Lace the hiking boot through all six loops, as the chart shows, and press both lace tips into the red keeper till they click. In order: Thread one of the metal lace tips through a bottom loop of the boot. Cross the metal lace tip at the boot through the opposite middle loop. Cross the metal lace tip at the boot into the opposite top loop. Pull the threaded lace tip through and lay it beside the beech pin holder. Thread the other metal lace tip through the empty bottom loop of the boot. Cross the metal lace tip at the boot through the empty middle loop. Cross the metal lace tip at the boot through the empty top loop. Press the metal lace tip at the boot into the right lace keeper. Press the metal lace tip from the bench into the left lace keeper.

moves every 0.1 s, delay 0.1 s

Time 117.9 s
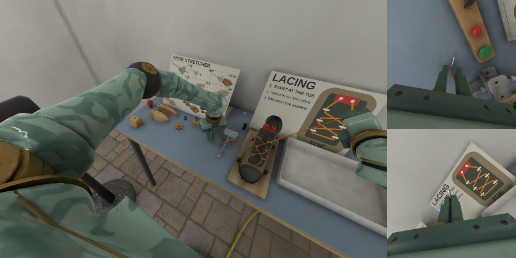C547 R612573330545518587560567456003e622568219 L521646366499600500597501525017e466552339

Re500498499
hold
hold
R500500500
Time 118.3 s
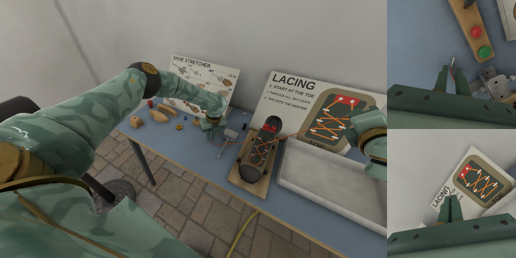C547 R614572330545518587560567456003e622567218 L521647366500600500597500525017e466552339

R500499500
hold
hold
L500499499500500500497
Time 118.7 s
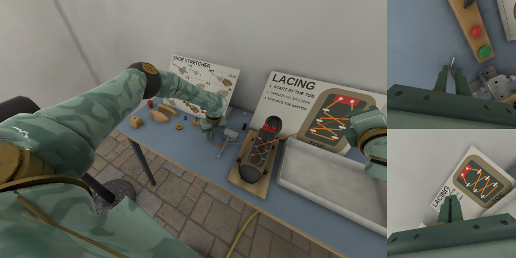C547 R614572330545518587560567456003e622567218 L521647366499600500597500525017e466552339

L500501499
L500503499500499500500e498506500
L501505498500498500500e497509500
L501505498e497508499
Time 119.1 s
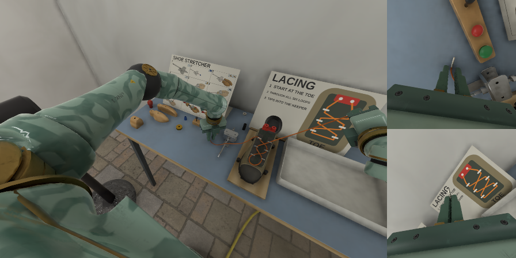C547 R614572330545518587560567456003e622567218 L521647365499600500597500526014e466553339

L500504498500499500500
L499503499
L500504499
L500503499
